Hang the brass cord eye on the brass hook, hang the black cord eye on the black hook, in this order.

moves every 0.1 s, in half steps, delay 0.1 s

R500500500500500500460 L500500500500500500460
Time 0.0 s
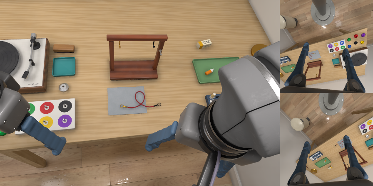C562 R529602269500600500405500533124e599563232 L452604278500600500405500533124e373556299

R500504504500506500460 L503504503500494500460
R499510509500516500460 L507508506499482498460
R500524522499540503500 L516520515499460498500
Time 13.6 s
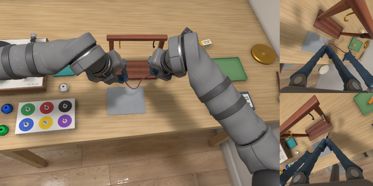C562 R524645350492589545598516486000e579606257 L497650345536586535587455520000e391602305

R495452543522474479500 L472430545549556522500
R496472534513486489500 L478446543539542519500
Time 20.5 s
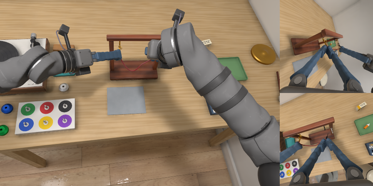C562 R523639357495585553600507499000e578601259 L494643360578539549558426467000e368626291

hold
hold
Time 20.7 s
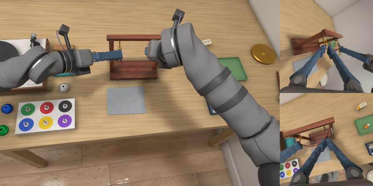C562 R523639357495585553600507499000e578601259 L494643360578539549558426467013e368626291

R500500500501500504500 L499498496
R500500500504500511500 L499492492
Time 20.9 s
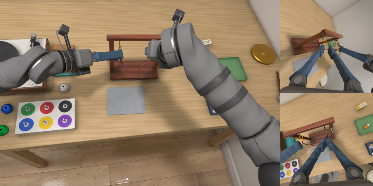C562 R523639357495585553600507499000e578601259 L494643360578539549558426467013e368626291

R498500501509500524500 L500484477
R499498503514500537500 L500472460500500500527e486494497
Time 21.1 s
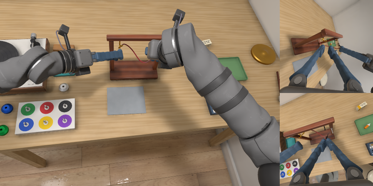C562 R523639357492584554600510499000e580603257 L493642359578539549558426467013e368626291

R499494503519500551500 L496462438e476494492
R499492503523500560500 L487450420e466490489
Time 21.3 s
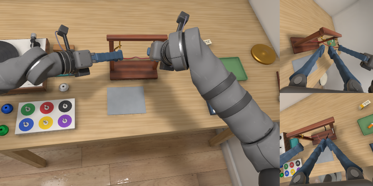C562 R523639357484581557598520499000e582608253 L493640356578539549558426467013e366625290

R499492503525500565500 L481446409e460490485
R499490503524498570500 L474446407e458488484
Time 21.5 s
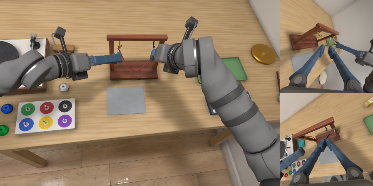C562 R522638357468571563592540502000e584615248 L492635347578539549558426467040e363625289

R501490504524498570500 L477456421
R503490503524498570500 L481470445
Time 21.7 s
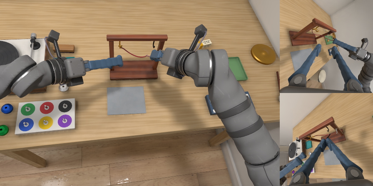C562 R522638357458563565585552504000e585622242 L490632342578539549558426467040e360624288

R503490503522498564500
R505492502519498555500 L496494489
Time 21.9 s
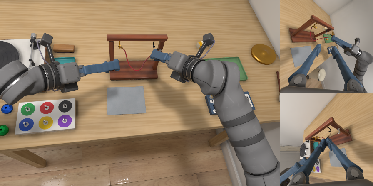C562 R522637358445547569571569509000e585629237 L488629337578539549558426467040e359623287

R503492501514498542500
R503496501508498527500
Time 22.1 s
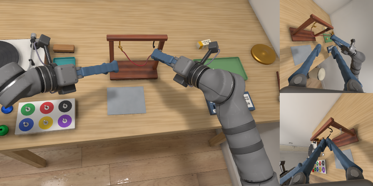C562 R523636358440539570564576512000e583634234 L488629337578539549558426467040e358623287

hold
R500500500502500506500
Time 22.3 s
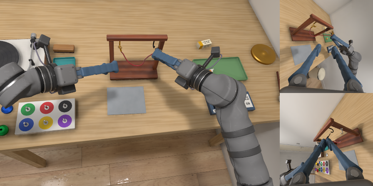C562 R523636358437533571558580514000e582636233 L488629337578539549558426467040e358623287

hold
R500500500
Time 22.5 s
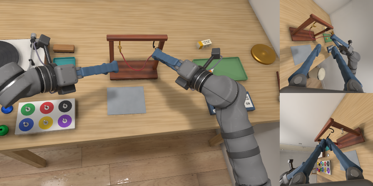C562 R523636358437531571557581515000e582636233 L488629337578539549558426467040e358623287

hold
hold
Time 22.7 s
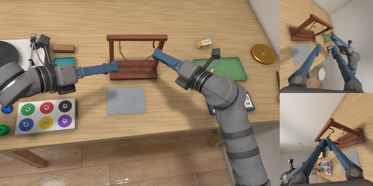C562 R523636358437531571557581515000e582637233 L488629337578539549558426467040e358623287

hold
hold
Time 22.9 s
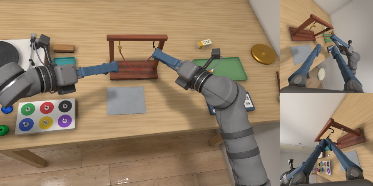C562 R523636358437531571557581515000e582637233 L488629337578539549558426467040e358623287

hold
hold
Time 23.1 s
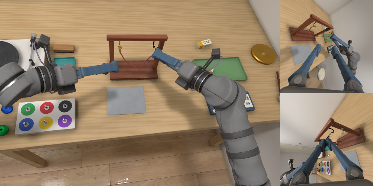C562 R523636358437531571557581515000e582637233 L488629337578539549558426467040e358623287

hold
hold
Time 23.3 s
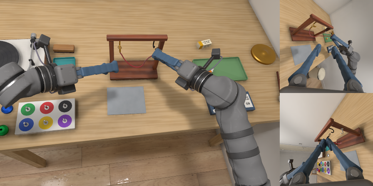C562 R523636358437531571557581515000e582637233 L488629337578539549558426467040e358623287

hold
hold
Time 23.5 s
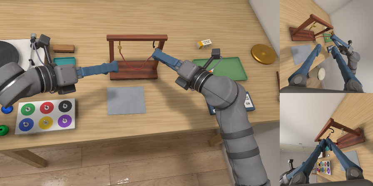C562 R523636358437531571557581515000e582637233 L488629337578539549558426467040e358623287

hold
hold
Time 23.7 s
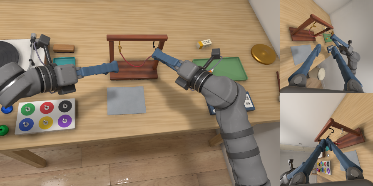C562 R523636358437531571557581515000e582637233 L488629337578539549558426467040e358623287

hold
hold
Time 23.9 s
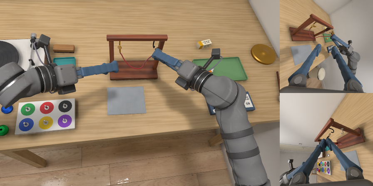C562 R523636358437531571557581515000e582637233 L488629337578539549558426467040e358623287

hold
hold
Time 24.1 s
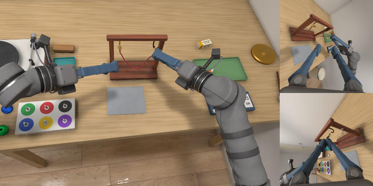C562 R523636358437531571557581515000e582637233 L488629337578539549558426467040e358623287

hold
hold
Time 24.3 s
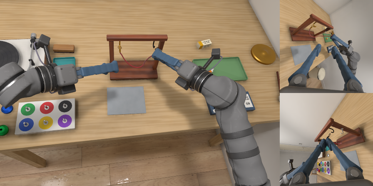C562 R523636358437531571557581515000e582637233 L488629337578539549558426467040e358623287

hold
hold
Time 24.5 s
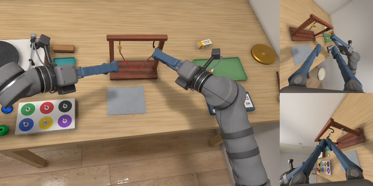C562 R523636358437531571557581515000e582637233 L488629337578539549558426467040e358623287

hold
hold
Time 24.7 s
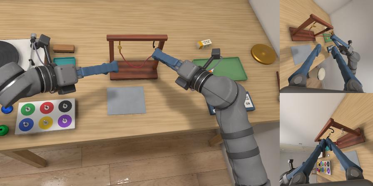C562 R523636358437531571557581515000e582637233 L488629337578539549558426467040e358623287

hold
hold
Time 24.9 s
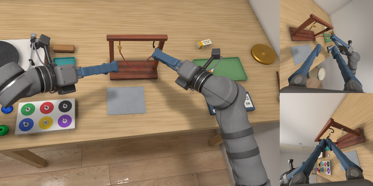C562 R523636358437531571557581515000e582637233 L488629337578539549558426467040e358623287

hold
hold
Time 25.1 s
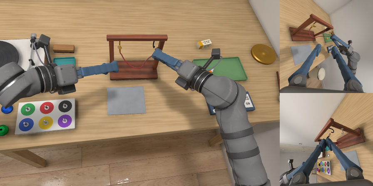C562 R523636358437531571557581515000e582637233 L488629337578539549558426467040e358623287

hold
hold
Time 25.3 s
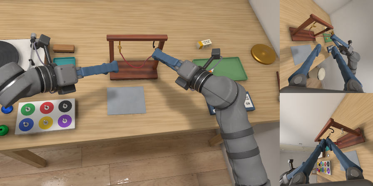C562 R523636358437531571557581515000e582637233 L488629337578539549558426467040e358623287

hold
R497500508
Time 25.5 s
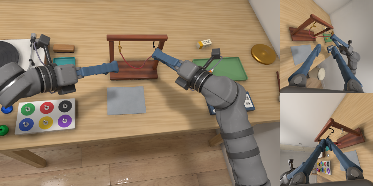C562 R523636358437531571557581515000e582637233 L488629337578539549558426467040e358623287

R491498516
R486498525
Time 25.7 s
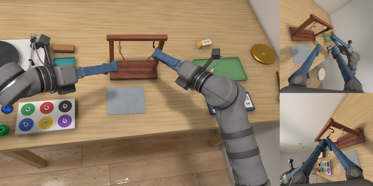C562 R523636358437531571557581515000e581636233 L488629337578539549558426467040e358623287

R485498527
R489502521
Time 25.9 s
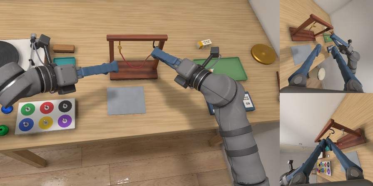C562 R522635360437531571557581515000e580636236 L488629337578539549558426467040e358623287

R495506515
R498508507
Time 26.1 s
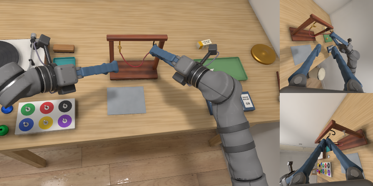C562 R521636362437531571557581515000e579636237 L488629337578539549558426467040e358623287

R501512504
R503512501
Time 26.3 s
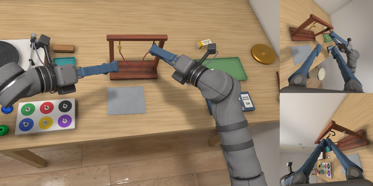C562 R521636363437531571557581515000e579636237 L488629337578539549558426467040e358623287

R503512501
R503512501
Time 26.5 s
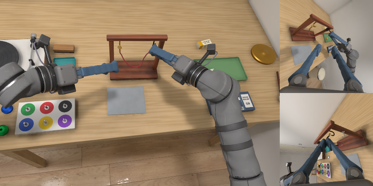C562 R521638363437531571557581515000e579637237 L488629337578539549558426467040e358623287

R502514499
R501518502
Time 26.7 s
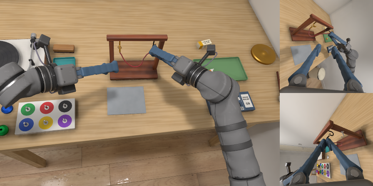C562 R521638363437531571557581515000e579637237 L488629337578539549558426467040e358623287

R501520502
R501520502
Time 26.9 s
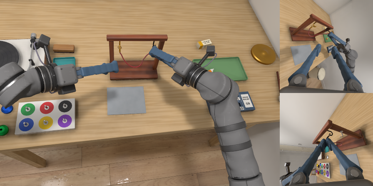C562 R521640363437531571557581515000e578638237 L488629337578539549558426467040e358623287

R501516502
R501510502
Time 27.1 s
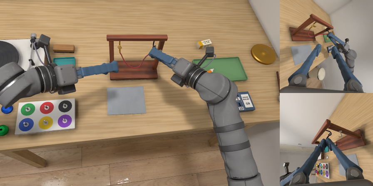C562 R521641363437531571557581515000e578638236 L488629337578539549558426467040e358623287

hold
hold
